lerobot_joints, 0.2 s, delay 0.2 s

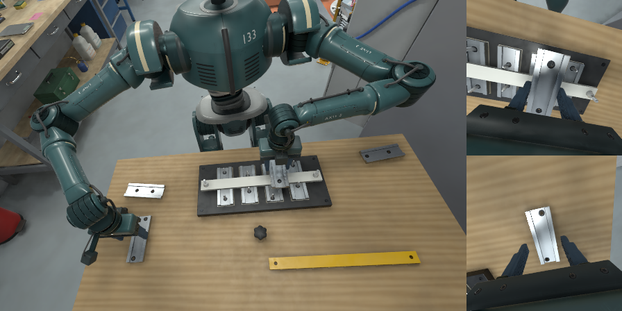R joints 62 65 -71 96 -102 85 37, 455 -370 954, 0 0 -100, -12 -99 0, 64. L joints 85 36 -94 125 82 -87 82, 335 98 1001, 0 1 -100, 12 99 1, 51. Torso joints 481. Base. Camera 679 -38 1601, -57 1 -82, 15 98 -9
{"right_j1.pos": 62.5, "right_j2.pos": 64.9, "right_j3.pos": -71.3, "right_j4.pos": 96.0, "right_j5.pos": -102.0, "right_j6.pos": 84.7, "right_j7.pos": 36.6, "right_grip.pos": 59, "left_j1.pos": 84.5, "left_j2.pos": 36.1, "left_j3.pos": -94.1, "left_j4.pos": 124.7, "left_j5.pos": 82.4, "left_j6.pos": -86.9, "left_j7.pos": 82.0, "left_grip.pos": 47, "t1.pos": 481.1, "forward.pos": 0.0, "left.pos": 0.0, "turn_left.pos": 0.0}

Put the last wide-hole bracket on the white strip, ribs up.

{"right_j1.pos": 62.5, "right_j2.pos": 64.9, "right_j3.pos": -71.2, "right_j4.pos": 96.0, "right_j5.pos": -101.9, "right_j6.pos": 84.6, "right_j7.pos": 36.6, "right_grip.pos": 59, "left_j1.pos": 84.0, "left_j2.pos": 15.9, "left_j3.pos": -93.0, "left_j4.pos": 112.3, "left_j5.pos": 83.1, "left_j6.pos": -87.8, "left_j7.pos": 90.2, "left_grip.pos": 37, "t1.pos": 480.7, "forward.pos": -0.2, "left.pos": 0.2, "turn_left.pos": 0.0}
